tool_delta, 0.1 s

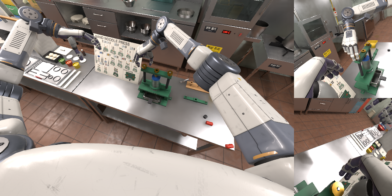R -17 459 527, 0 100 0, -100 0 -5, 53, tips 15 11 124, 24 80 125, 6 79 125, -10 40 66, -21 39 59. L -290 362 500, 39 90 -21, -84 26 -47, 90, tips 15 6 124, 20 -99 125, 4 -99 125, -12 -99 121, -28 -99 105. Base. Head 9 58. Camera 1505, 0 85 53, 100 0 0

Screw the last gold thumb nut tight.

R500499505501500497493t500504500i500496500m500496500r500500500l501500500 L500500500500500500501t500500500i500499500m500501500l500501500 B500500500 E500500
